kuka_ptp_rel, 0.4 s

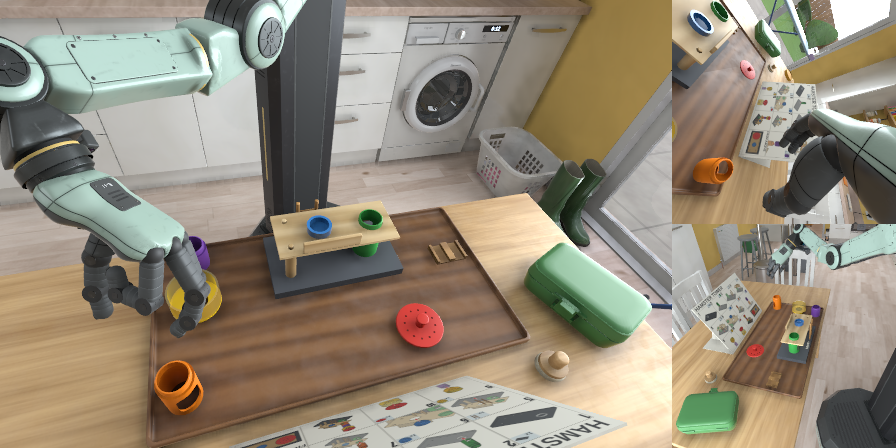R joints 71 53 49 45 -93 -118, 462 -634 261, 34 -35 -87, 72 70 0, 74, tips 20 9 148, 31 102 150, 9 103 150, -13 49 80. Torso joints 680. Base. Camera 748 -624 659, -49 48 -73, 63 77 9

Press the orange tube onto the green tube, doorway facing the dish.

PTP_REL {A1 -0.04, A2 0.34, A3 0.08, A4 -0.03, A5 -0.29, A6 0.34}
SET_torso({t1 -23.3})
